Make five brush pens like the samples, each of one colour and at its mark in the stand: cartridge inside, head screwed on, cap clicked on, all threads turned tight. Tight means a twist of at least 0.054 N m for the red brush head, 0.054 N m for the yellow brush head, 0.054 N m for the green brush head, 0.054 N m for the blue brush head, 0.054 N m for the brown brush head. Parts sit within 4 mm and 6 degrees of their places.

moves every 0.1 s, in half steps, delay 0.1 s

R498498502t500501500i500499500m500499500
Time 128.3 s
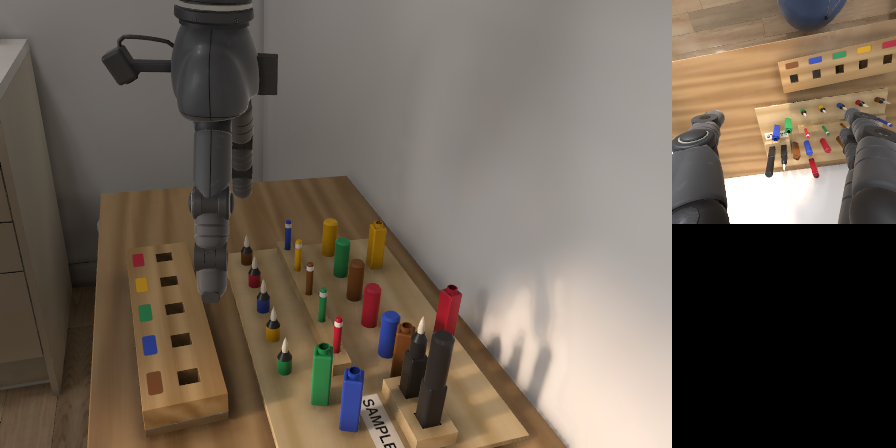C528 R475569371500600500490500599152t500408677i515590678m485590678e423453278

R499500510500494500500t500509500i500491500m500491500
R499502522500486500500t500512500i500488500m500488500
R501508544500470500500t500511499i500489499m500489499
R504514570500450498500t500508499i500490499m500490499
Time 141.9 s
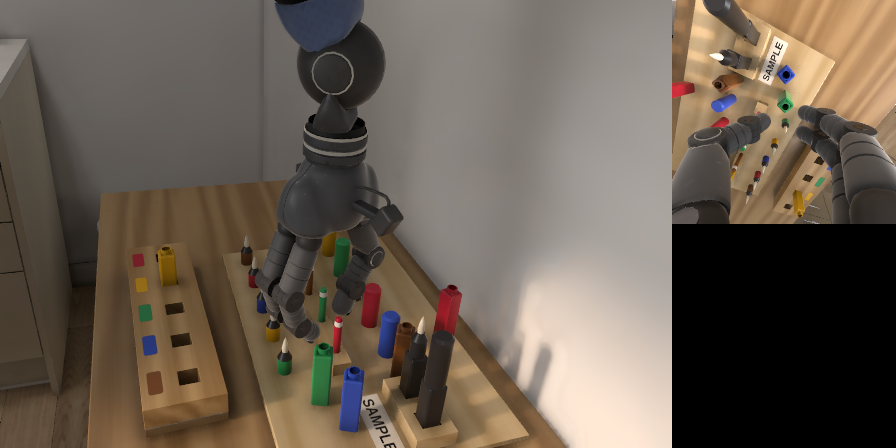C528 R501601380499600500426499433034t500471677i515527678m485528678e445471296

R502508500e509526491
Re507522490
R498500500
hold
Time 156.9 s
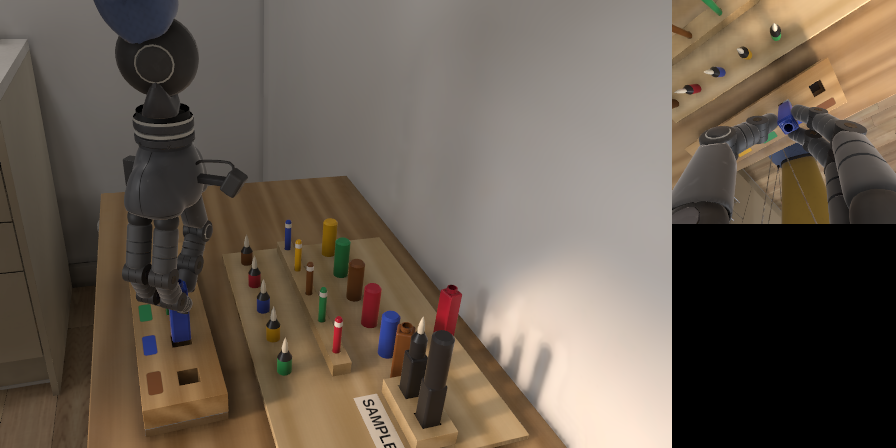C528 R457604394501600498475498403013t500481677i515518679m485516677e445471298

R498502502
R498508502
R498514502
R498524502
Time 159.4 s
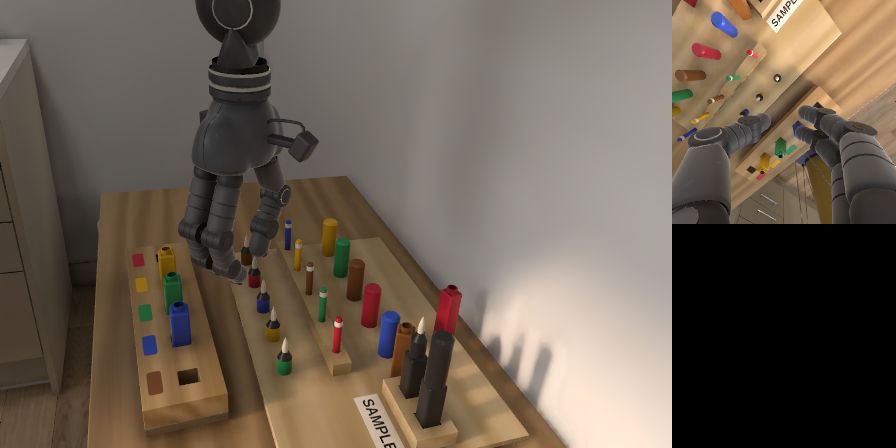C528 R483590393500600499441499419034t500471677i515528679m485527678e443468298

R620510497500550498500e528532530
R619516495500550498500e532536538
R615524495500550496500e534544540
R604532496500544496500e534548538
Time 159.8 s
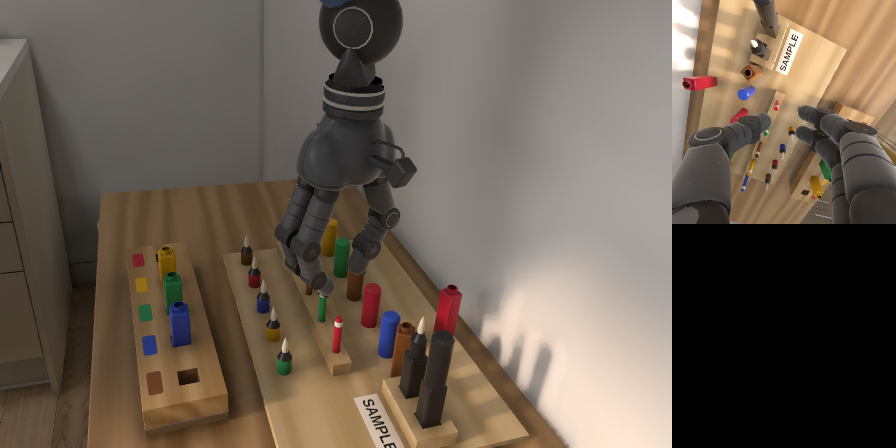C528 R510594392499600499415499447034t500471677i515528679m485527678e450475306

R586534497500536496500e532548536
R562532498500526496500e524540528
R538530498500518498500
R518520501
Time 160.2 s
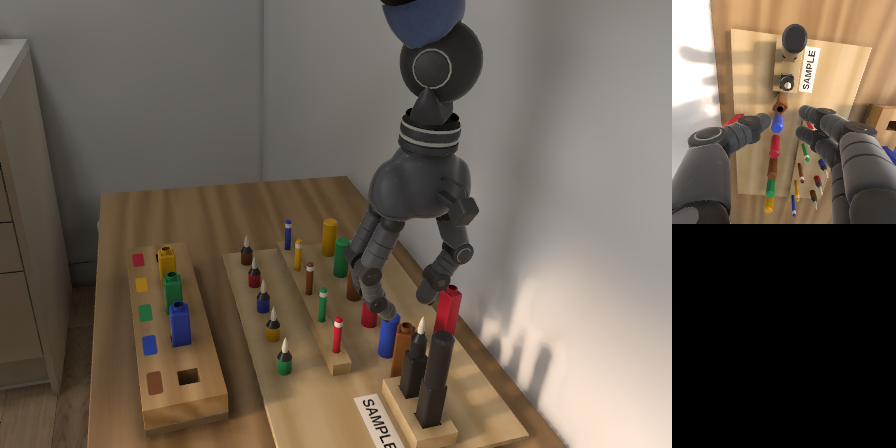C528 R525601391499600500406499466034t500471677i515528679m485527678e455483312

R506510502
R500504502
hold
R498498502500502498500
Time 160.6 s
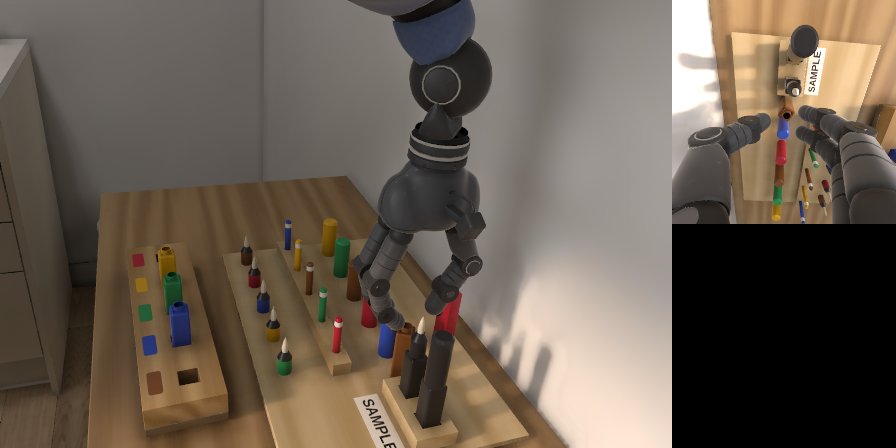C528 R526603391499600500406499467034t500471677i515528679m485527678e455484313

hold
hold
R498512502
R498528502
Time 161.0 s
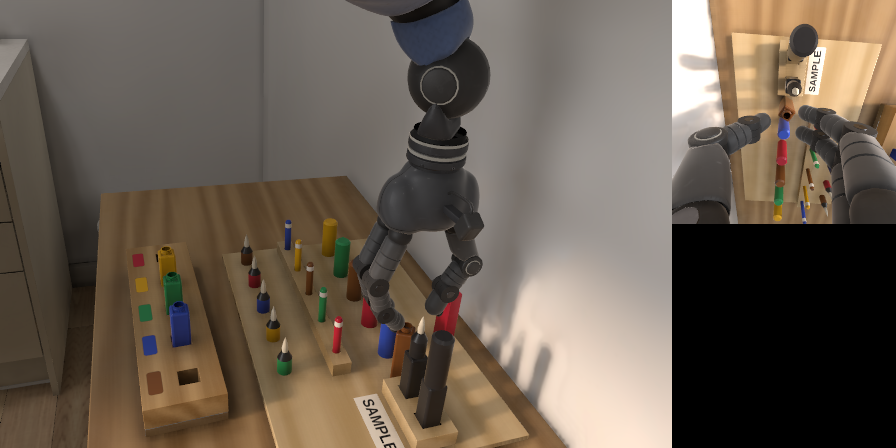C528 R526604391500600500405500468034t500471677i515528679m485527678e456485312

R498536502
R498534502
R496526502
R496514502
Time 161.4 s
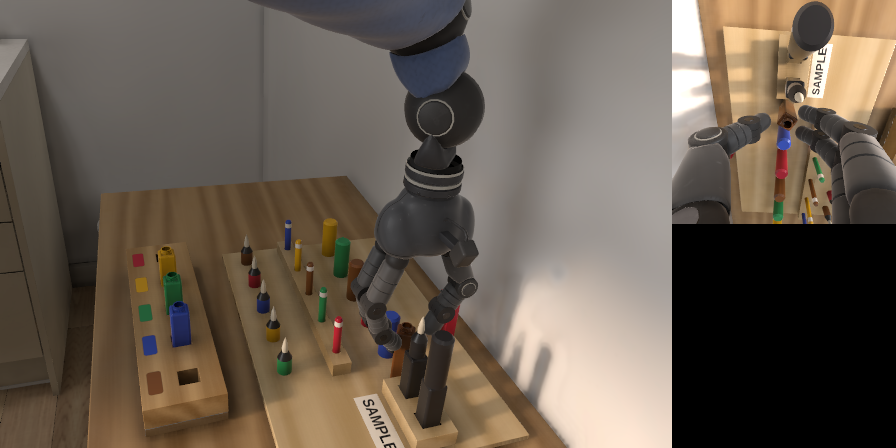C528 R526612391500600500405500467034t500471677i515528679m485527678e457490312

R498504502
hold
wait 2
Rt500511500i500490500m500491500
hold
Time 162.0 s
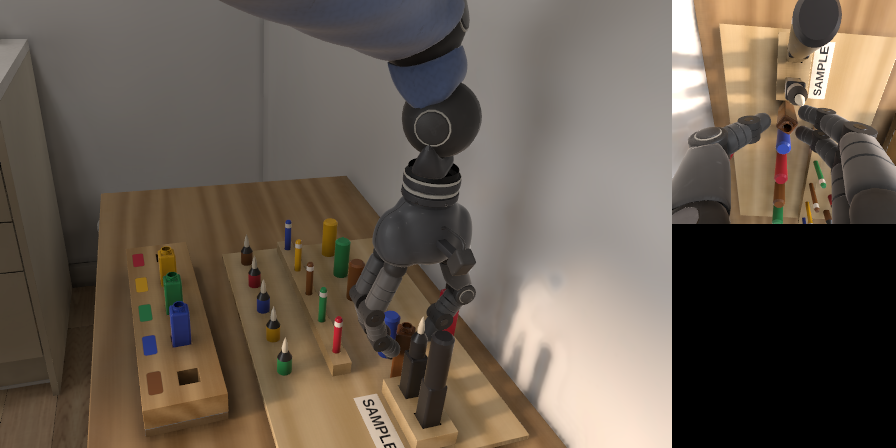C528 R526613391500600500405500467034t500471677i515528679m485527678e457491312

Ri500490500m500491500
hold
Rt500504499i500495499m500494499
Rt500506499i500494498m500492499
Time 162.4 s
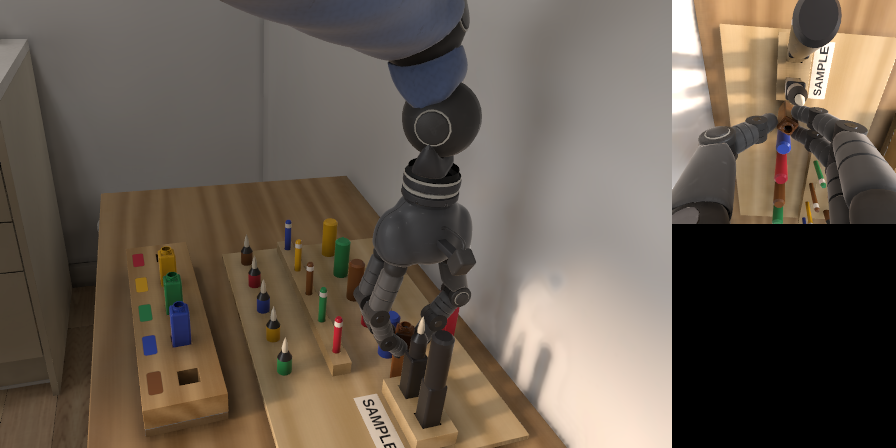C528 R526613391500600500405500467016t500480677i515518679m485519679e457491312

Rt500508498i500494497m500490498
Rt500509497i500494497m500489497
Rt500511496i500495497m500488496
Rt500512494i500497498m500489495
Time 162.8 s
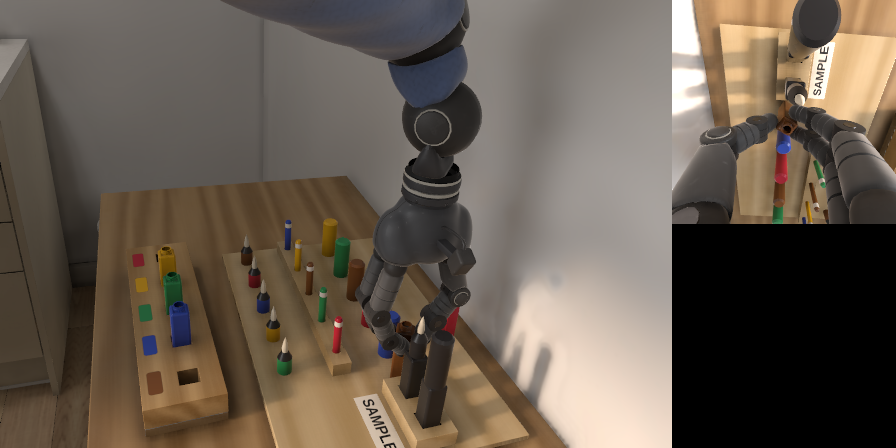C528 R526613391500600500405500467013t500480678i515515678m485517679e457491312

hold
hold
R496478500
R486460499500496500500
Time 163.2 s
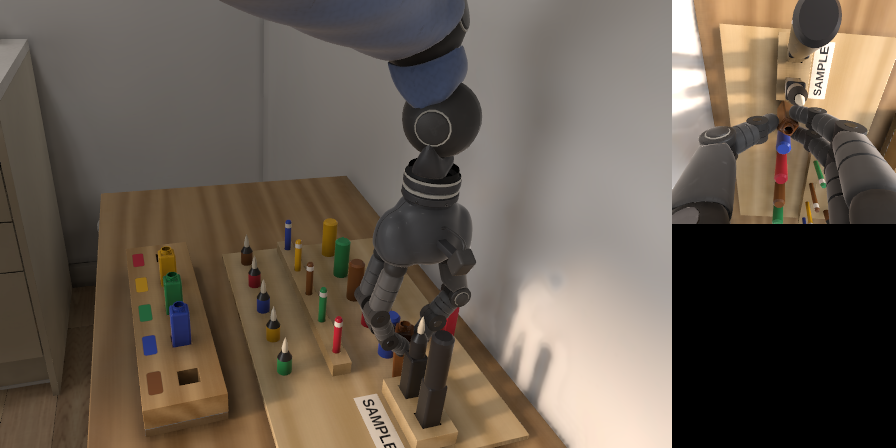C528 R526613391500600500405500468013t500482676i515516677m485518679e457491312

R452446493500488500500
R415446485498480500500e469454450
R395450480498474500500e463452442
R387460479500470502500e464462440
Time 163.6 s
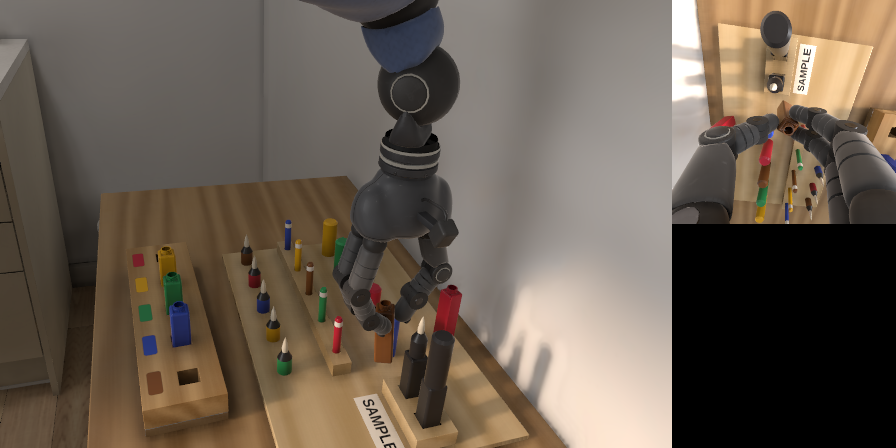C528 R516603389501600500409501460013t500482676i515516677m485518679e453483305

R385468479500470502500
R383474479500470502500
R383480479500470504500
R385486479498472504500e469482452
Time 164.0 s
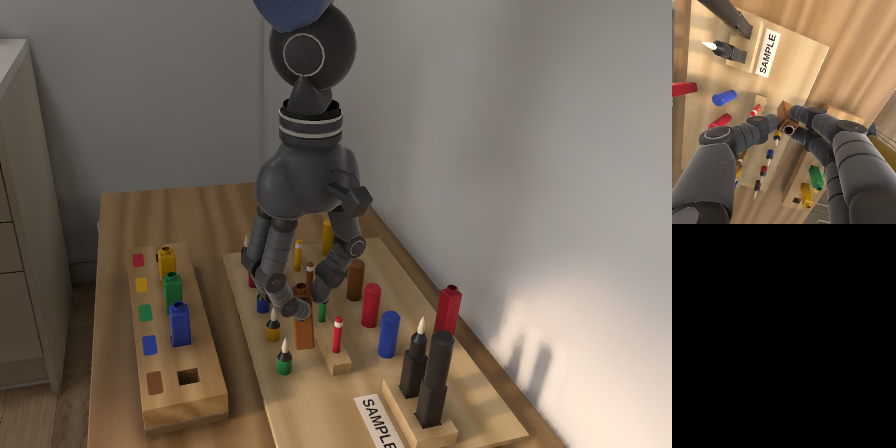C528 R489596383502600500422501438013t500482676i515516677m485518679e442474288

R395496481498474504500e473484458
R409504484500476502500e478494465
R435512488500484502500e490508473
R458516493500490504500e499514484
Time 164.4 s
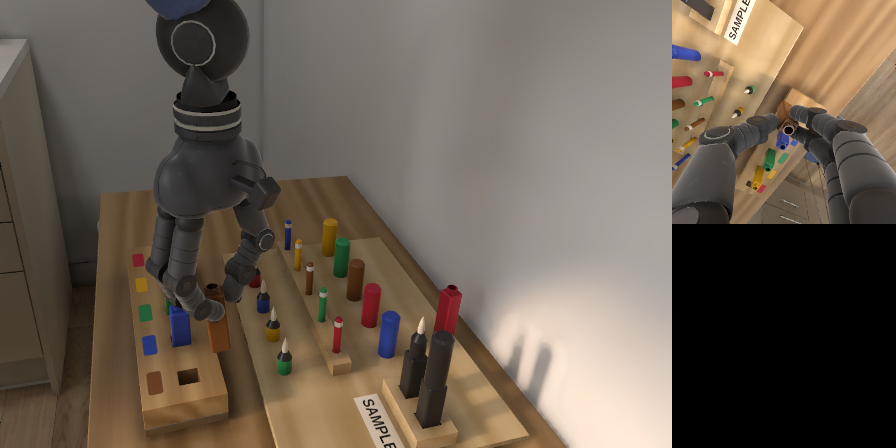C528 R468596378501600500434501424013t500482676i515516677m485518679e437471280

R478514499
R490508499
R496502502
R496498502
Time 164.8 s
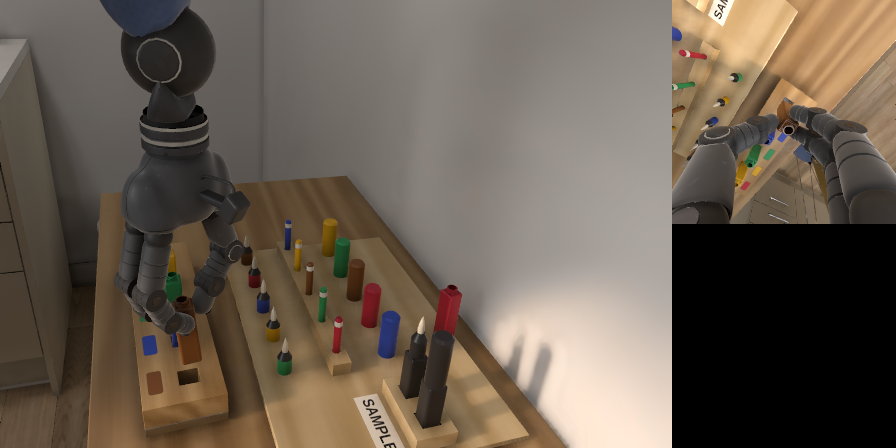C528 R464598378500600500437500423013t500482676i515516677m485518679e438473280

hold
hold
R500510502498500506500
R502522502495502510500
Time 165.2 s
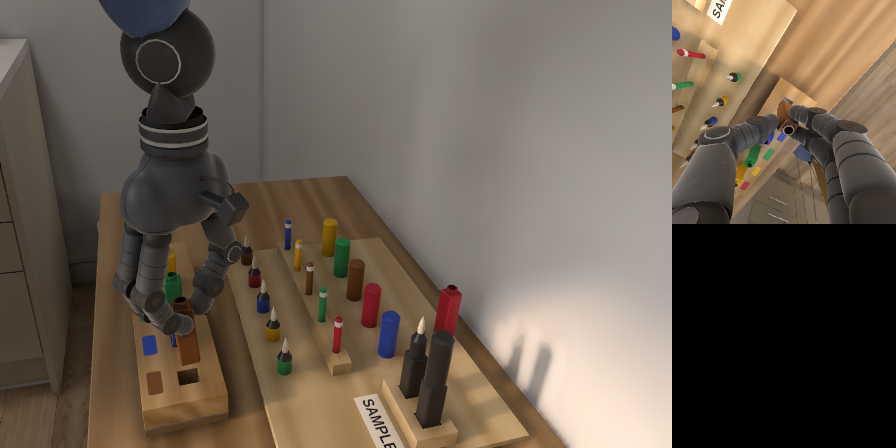C528 R463599377499600500437499423013t500482676i515516677m485518679e438473280

R502524502496502508500
R500514502498502506500
R496506502
hold
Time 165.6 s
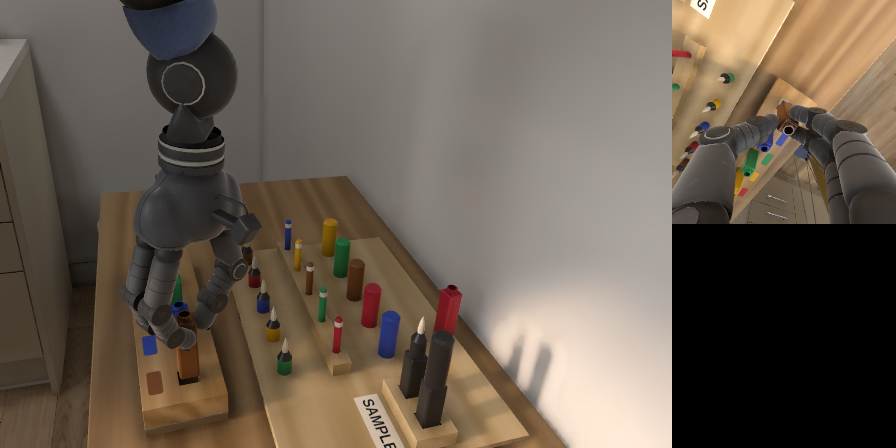C528 R464604377493600497436493424013t500482676i515516677m485518679e441476283

hold
hold
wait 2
R500498504
R500502504
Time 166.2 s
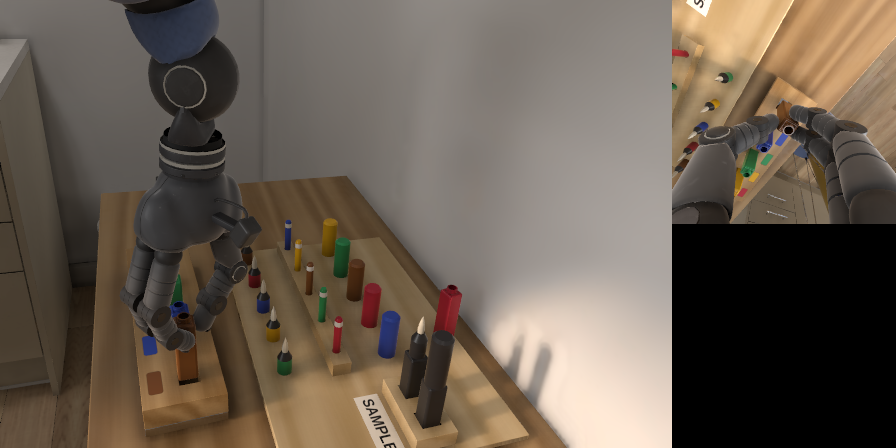C528 R464604378493600497436494424013t500482676i515516677m485518679e441476283

R498508502
R498514502
R498522502
R498530502
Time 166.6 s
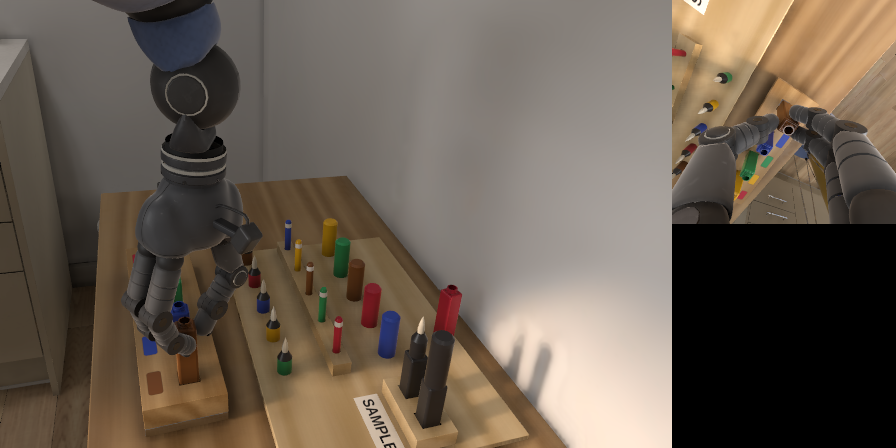C528 R464607378493600497436494424013t500482676i515516677m485518679e443478284

R498526502
R498516502500500498500e504508500
R498506502
hold
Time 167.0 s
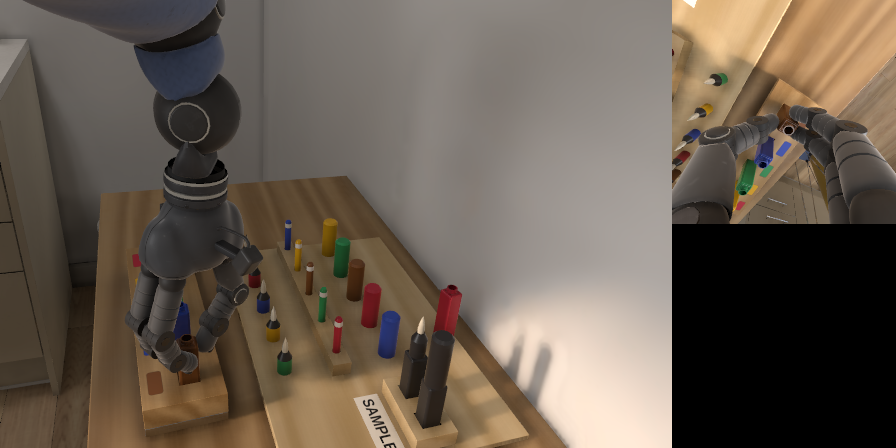C528 R464612378493600497436494424013t500482676i515516677m485518679e444481284

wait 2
Rt500500501i500500501m500499500
Rt500499500i500500501m500499500
Rt500499500i500501500m500501500
R498496500t500498499i500503499m500502499
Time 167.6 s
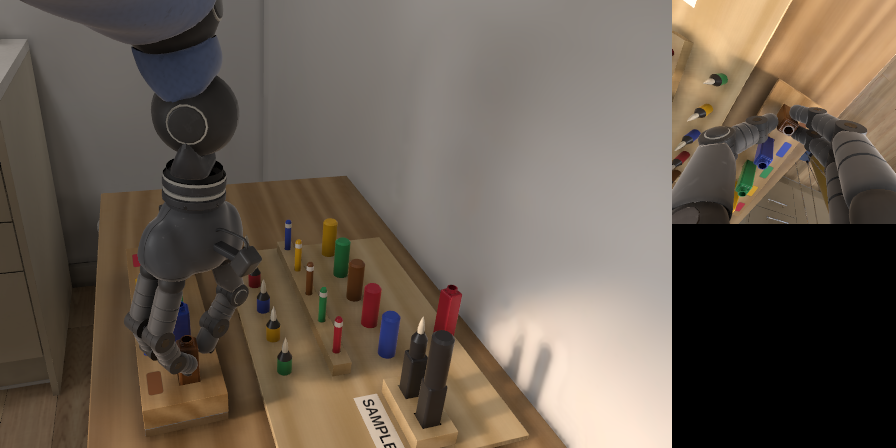C528 R464612378494600498436494424015t500480676i515517678m485520679e444480284

R498482502t500497499i500504499m500504499
R498462502t500492500i500510500m500509500
R500430504498502500500i500508501m500507500
R508410506498510500500i500506501e476456497
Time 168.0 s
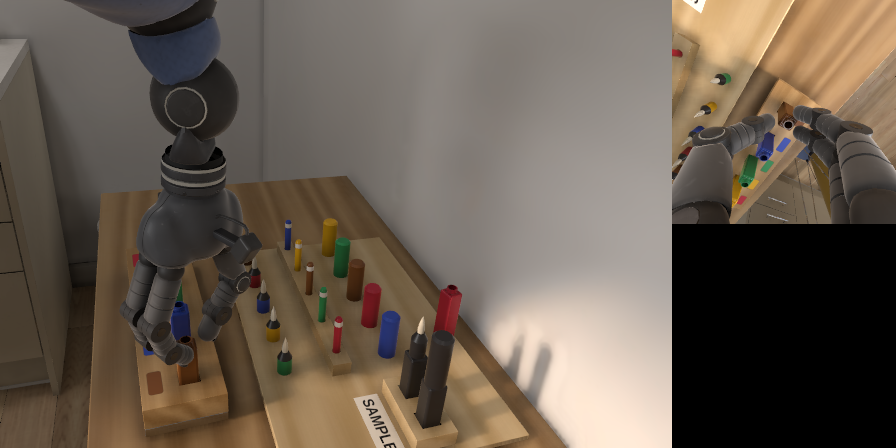C528 R464606378494600498436494424027t500475676i515523677m485526679e443478284

R537426520498538496500e489470509
R568458530498566494500e510496527
R586482537498580494500t500499500e524512538
R588490540498584494500i500501500e528518540
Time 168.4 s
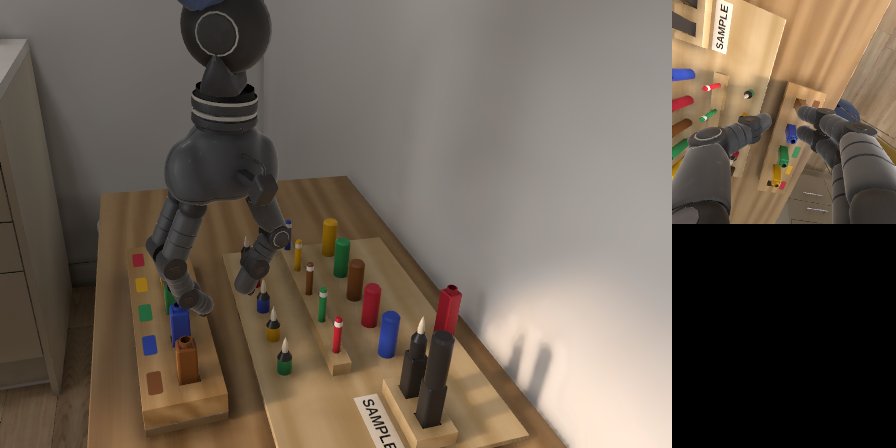C528 R477593383496600499409496458033t500472676i515527678m485528678e442473289

R586494539500586492500e530524540
R584496537500586492500e530528538
R584498537500584492500e523506550
R586500537502584492500e521500555
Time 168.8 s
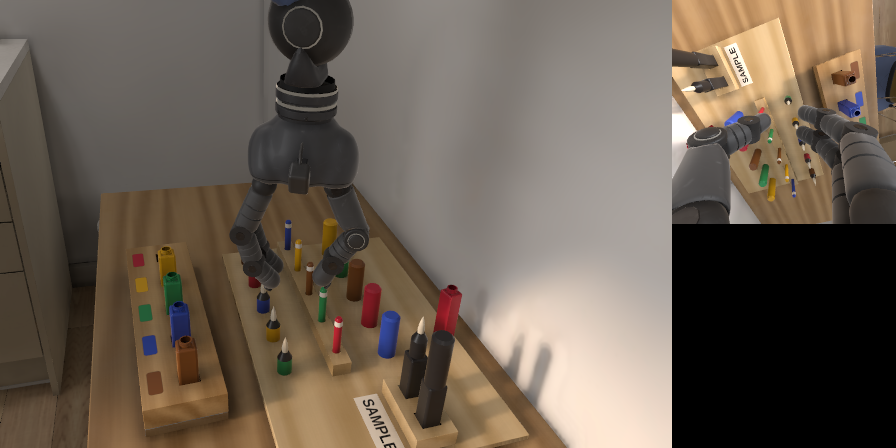C528 R497593392499600500402499522034t500471676i515527678m485528678e448475299

R586500539505584490500e525518550
R586506537504584492500e529538544
R586508537506584492500e531544546
R586508537506584492500
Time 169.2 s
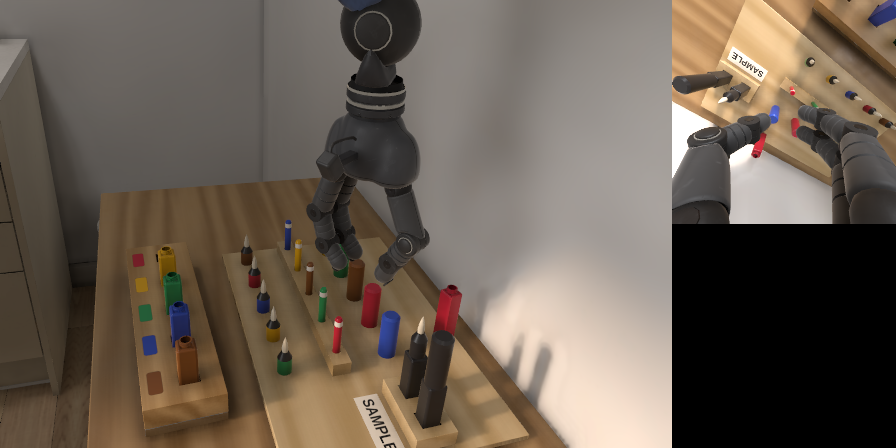C528 R516594400504600502435501576034t500471676i515527678m485528678e453481310

R584510537506584492500
R580516535508580493500e525536556
R570520532508570495500e517522555
R560522528508560495500e517528547
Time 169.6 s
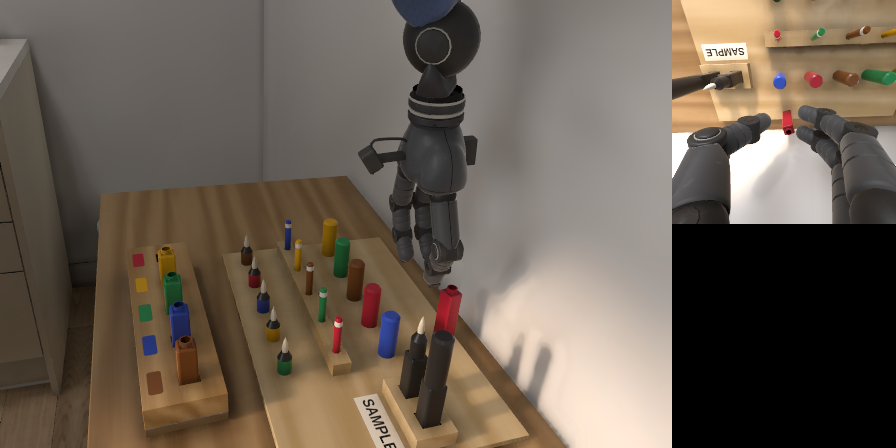C528 R534597408509600503490498599034t500471676i515527678m485528678e458487322

R543524519506544494500e518538531
R527522512504526496500
R512516507502512498500
R502508504500504498500
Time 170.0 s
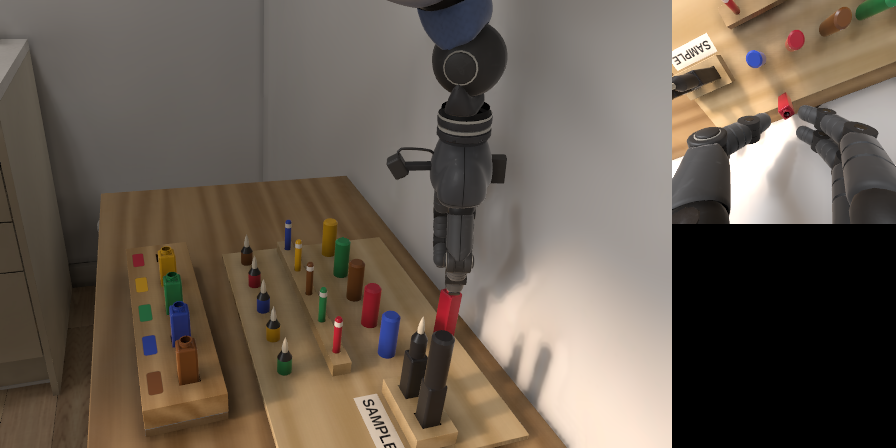C528 R541603411511599504513494599034t500471676i515527678m485528678e461493327

hold
R498498502500500498500
R498498502
hold
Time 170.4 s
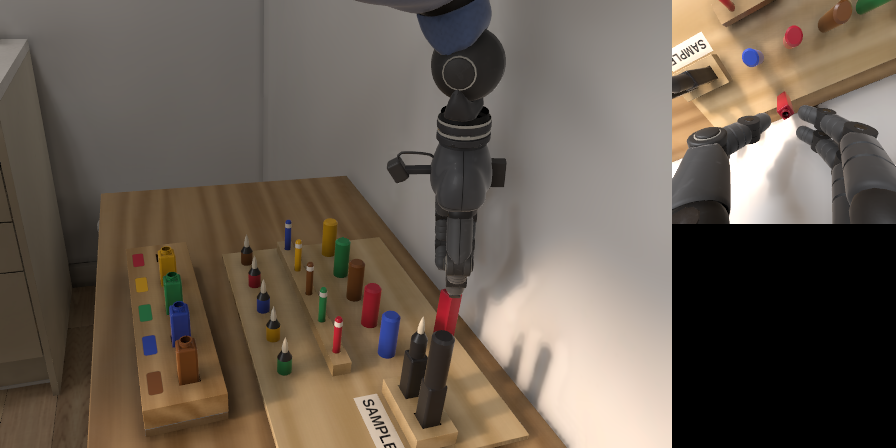C528 R542603411512599504514494599034t500471676i515527678m485528678e461493327

R498500502
R498512502
R498526502
R500536500
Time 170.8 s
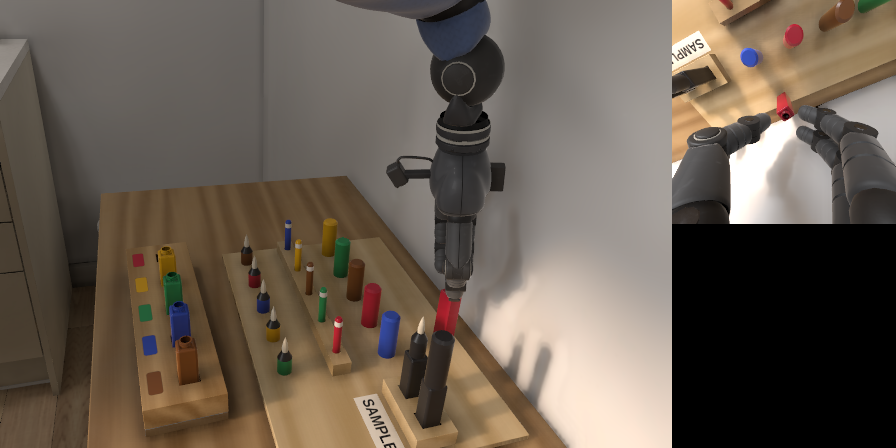C528 R542605411512599504514494599034t500471676i515527678m485528678e461494327

R500536500
R498526502
R496514502
R496506502
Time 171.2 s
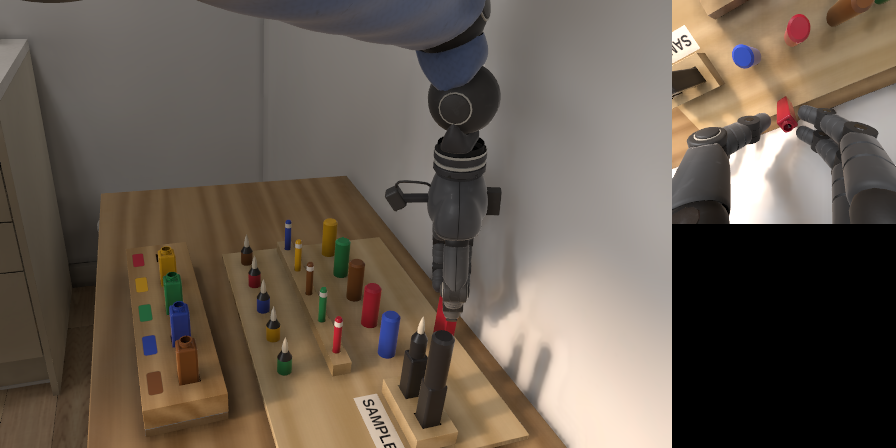C528 R542613411511599504514494599034t500471676i515527678m485528678e462499327

hold
hold
hold
Rt500511500i500492501m500491500
hold
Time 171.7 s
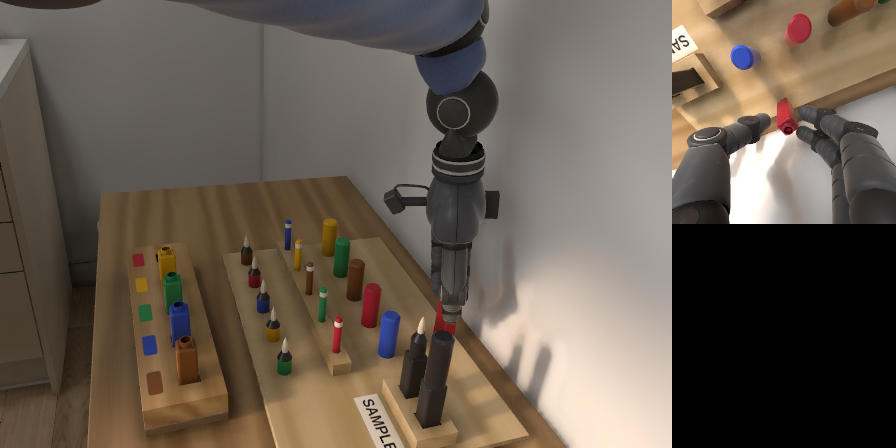C528 R542613411512599504514494599031t500473676i515526678m485527678e462500327

Ri500491500m500491500
Ri500494499m500494499
Rt500503500i500493499m500494499
Rt500505500i500491498m500492499
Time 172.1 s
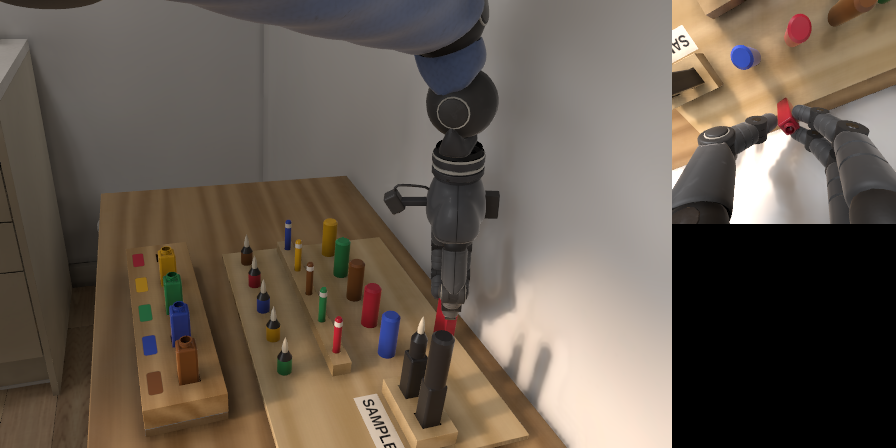C528 R542613411512599504514494599017t500480677i515519679m485519678e462500327

Rt500507499i500489498m500491499
Rt500509498i500488497m500491498
Rt500512496i500488496m500491497
Rt500514494i500489495m500493496
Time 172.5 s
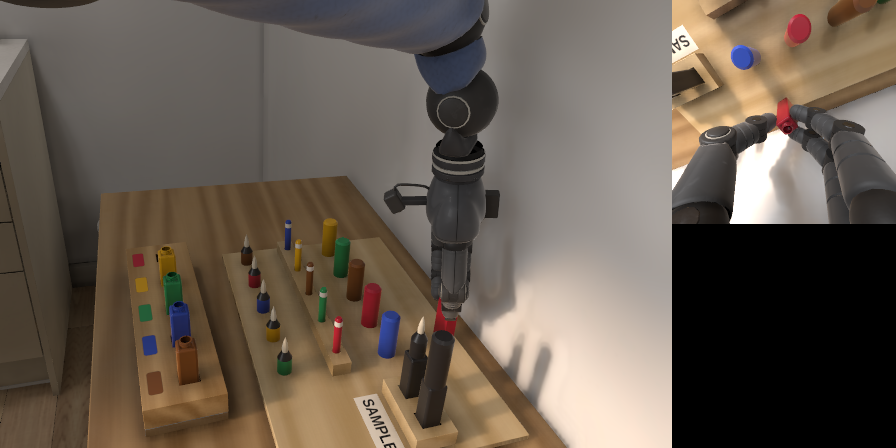C528 R542613411512599504514494599014t500479678i515517679m485516679e462500327

hold
hold
R498480502
R494458504e496480506
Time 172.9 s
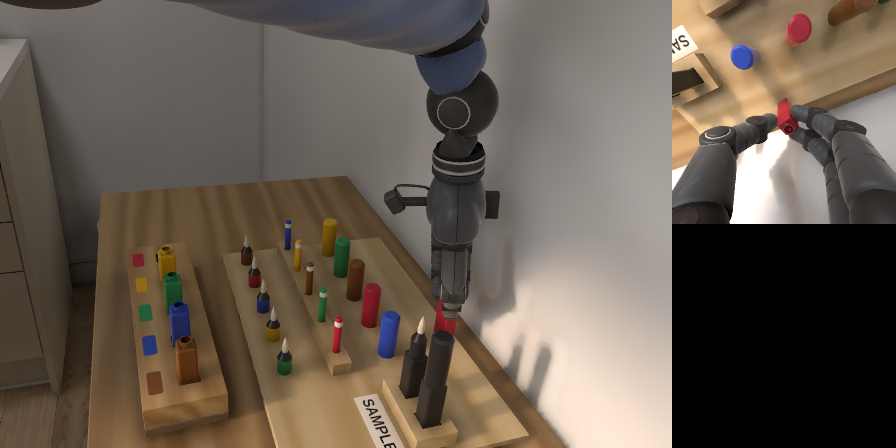C528 R542612411512599504514494599014t500481677i515517679m485517678e462499327

R473432508500492500500e488458497
R449418515498480500500
R427424520498472502500
R408440526498464504500
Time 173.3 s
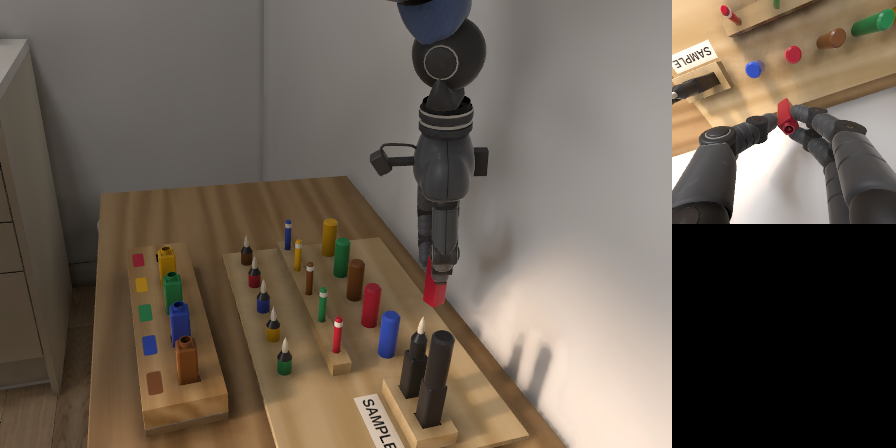C528 R532597413511599505501495600014t500481677i515518679m485517678e458488323

R398458532498460504500e483462483
R392470533498458504500e485466485
R390478531498458504500e487474485
R388484531500456504500e489480485
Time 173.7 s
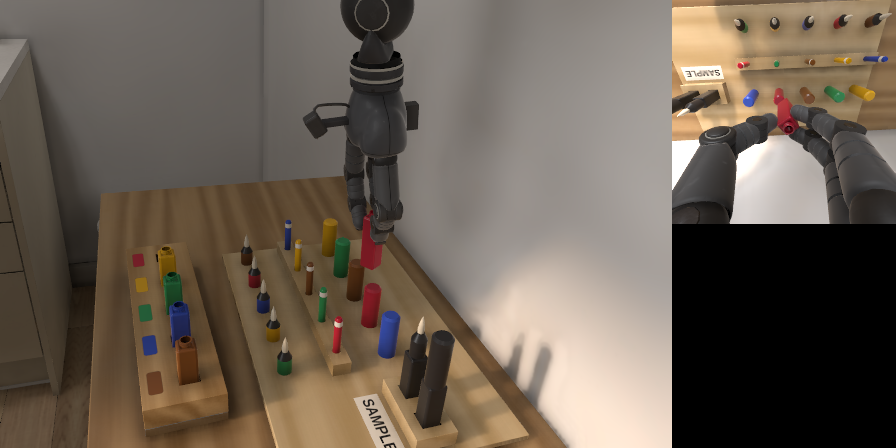C528 R509590420508599506470496595014t500481677i515518679m485517678e454479319

R388488533500456504500e491482489
R388492533500456502500e492486496
R388496535500456502500e494490498
R388500535502456504500e496492502
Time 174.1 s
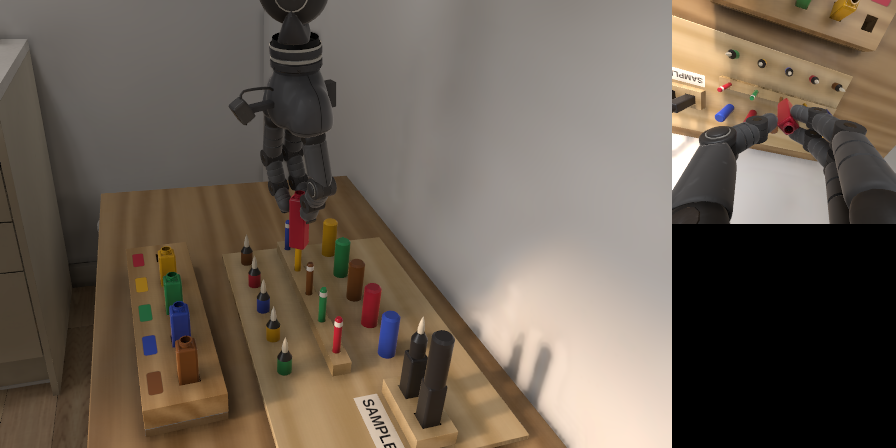C528 R485589426505600508440497580014t500481677i515518679m485517678e452475317

R388504533502456504500
R388508533502456502500
R390512533502456502500e503502514
R394518532502458502500e505502518
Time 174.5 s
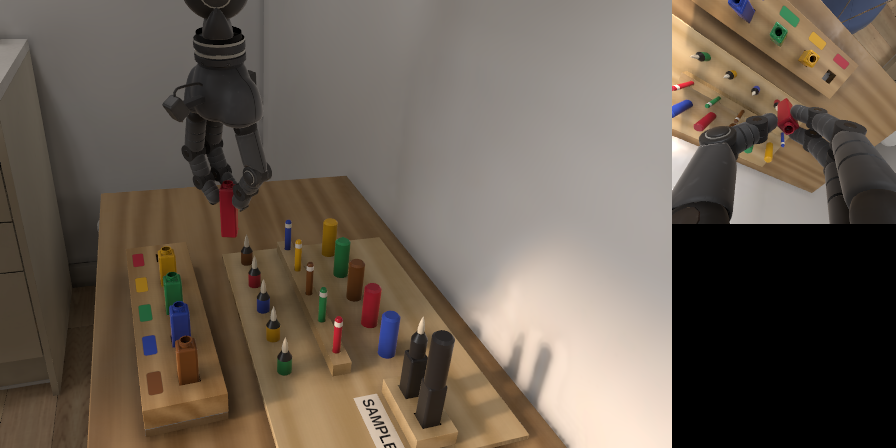C528 R461591432502599510418495556014t500481677i515518679m485517678e451473319

R404522528502462502500e509508521
R418524525502468502500e511514519
R441526518502478502500e511518515
R461524512502486500500
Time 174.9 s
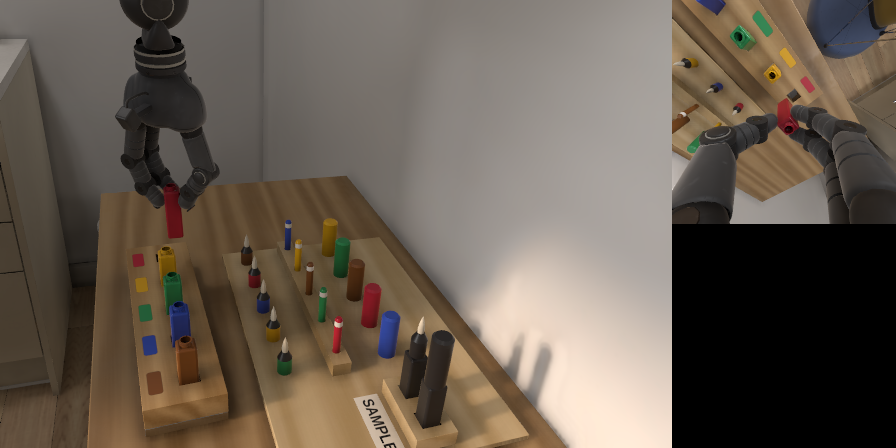C528 R444595437499599512407495537014t500481677i515518679m485517678e453473324

R482516505
R492508504
R496502502500498502500
hold
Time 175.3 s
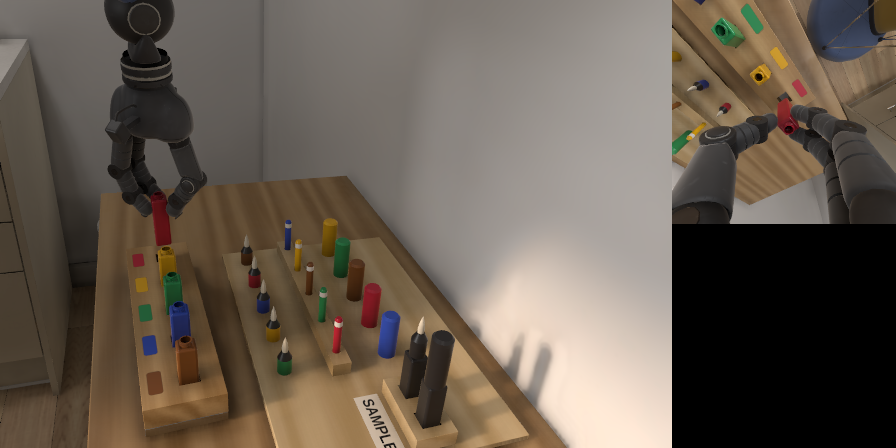C528 R441599438498599512406494532014t500481677i515518679m485517678e454476326

hold
R500510504498502500500
R498520504496502500500
R498520502496502500500
